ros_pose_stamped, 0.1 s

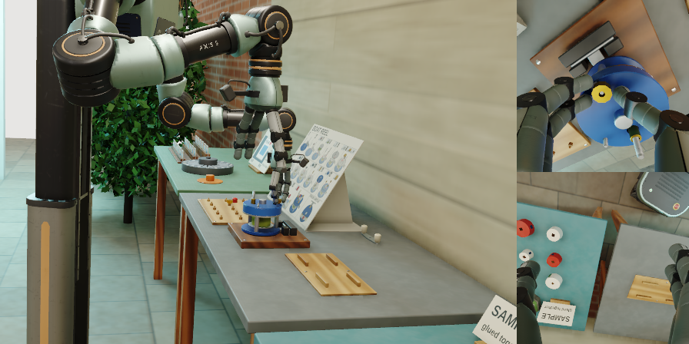R 384 -371 349, 3 0 -100, -50 87 -1, 126, tips 0 -75 146, 12 74 147, -12 74 147. L 428 314 127, -1 0 -100, -35 -94 0, 20, tips 0 19 146, 12 -18 147, -12 -18 147. Base. Camera 407 -1477 519, -2 98 -18, 100 4 7
right_pose: {position: {x: 0.3836, y: -0.3705, z: 0.3489}, orientation: {x: -0.259, y: 0.966, z: -0.002, w: 0.013}}
right_gripper: {position: 0.1261}
right_thumb: {thumb_x: 0.0000, thumb_y: -0.0749, thumb_z: 0.1456}
right_index: {index_x: 0.0115, index_y: 0.0737, index_z: 0.1467}
right_middle: {middle_x: -0.0115, middle_y: 0.0737, middle_z: 0.1467}
left_pose: {position: {x: 0.4277, y: 0.3140, z: 0.1267}, orientation: {x: 0.984, y: -0.177, z: -0.003, w: 0.000}}
left_gripper: {position: 0.0204}
left_thumb: {thumb_x: 0.0000, thumb_y: 0.0192, thumb_z: 0.1457}
left_index: {index_x: 0.0115, index_y: -0.0182, index_z: 0.1469}
left_middle: {middle_x: -0.0115, middle_y: -0.0184, middle_z: 0.1473}
base: {forward: 0.0000, left: 0.0000, turn_left: 0.000}

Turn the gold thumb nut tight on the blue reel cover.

right_pose: {position: {x: 0.3837, y: -0.3706, z: 0.3488}, orientation: {x: -0.259, y: 0.966, z: -0.002, w: 0.013}}
right_index: {index_x: 0.0115, index_y: 0.0736, index_z: 0.1468}
right_middle: {middle_x: -0.0115, middle_y: 0.0736, middle_z: 0.1468}
left_pose: {position: {x: 0.4288, y: 0.3136, z: 0.1259}, orientation: {x: 0.996, y: 0.089, z: -0.001, w: -0.003}}
left_gripper: {position: 0.0201}
left_thumb: {thumb_x: 0.0000, thumb_y: 0.0191, thumb_z: 0.1457}
left_index: {index_x: 0.0115, index_y: -0.0183, index_z: 0.1469}
left_middle: {middle_x: -0.0115, middle_y: -0.0180, middle_z: 0.1472}
base: {forward: 0.0000, left: 0.0001, turn_left: 0.000}
